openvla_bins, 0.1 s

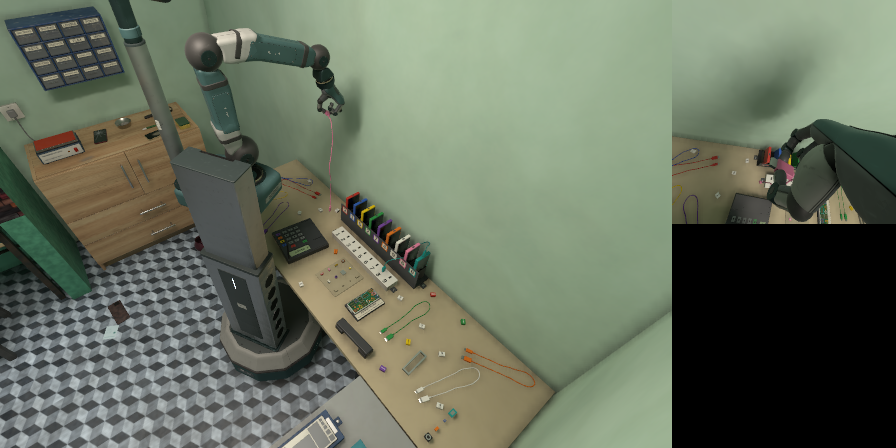R -37 -411 1336, -39 58 71, 91 16 38, 4, tips 19 33 106, 23 58 108, 7 46 63. Base. Camera 1249, 1 -69 -73

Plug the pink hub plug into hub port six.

128 128 128 128 128 128 0 128 128 128 128 128 128 128 128 128 128 128 128
